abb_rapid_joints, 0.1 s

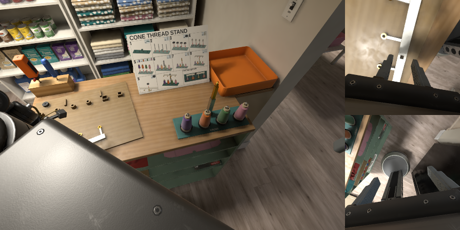R joints 142 36 -106 134 -71 41 -171, 361 -222 1269, 0 0 -100, 0 -100 0, 110. L joints 98 122 -120 126 -66 -13 -122, 150 554 930, 12 -8 -99, -55 -83 0, 42. Torso joints 838. Base. Head 29 54. Camera 113 36 1524, 51 29 -81, 49 -87 0
T_ROB_R: MoveAbsJ [142.3,36.0,-106.3,134.3,-70.6,40.5,-170.6], vmax, fine, tool0;
T_ROB_R: g_MoveTo 110.0;
T_ROB_L: MoveAbsJ [98.1,122.2,-120.3,126.4,-66.1,-13.0,-122.5], vmax, fine, tool0;
T_ROB_L: g_MoveTo 42.4;
Set_torso [838.4];
Set_base [0.0,0.0,0.0];
Set_head [29.3,54.2];

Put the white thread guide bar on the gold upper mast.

T_ROB_L: MoveAbsJ [97.9,122.6,-120.3,126.3,-66.0,-12.9,-123.3], vmax, fine, tool0;
Set_base [0.1,0.0,0.0];
